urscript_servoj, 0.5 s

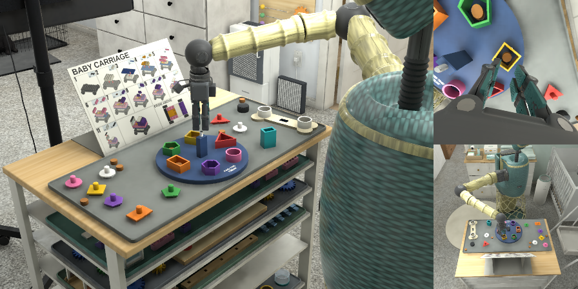R joints 113 66 64 106 99 81 16, 701 -389 90, 0 1 -100, 37 -93 -1, 31. Torso joints 543. Base. Camera -17 1060 871, 37 -80 -47, -91 -41 -2
servoj([1.9671, 1.1462, 1.1104, 1.8541, 1.7219, 1.4131, 0.2778])
rq_move(184)
set_torso([0.543])
set_base([0.000, 0.000, 0.0000])

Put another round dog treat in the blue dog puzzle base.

servoj([2.0099, 1.3051, 1.0839, 1.8480, 1.6865, 1.4638, -0.2094])
rq_move(169)
set_base([0.000, 0.000, 0.0002])
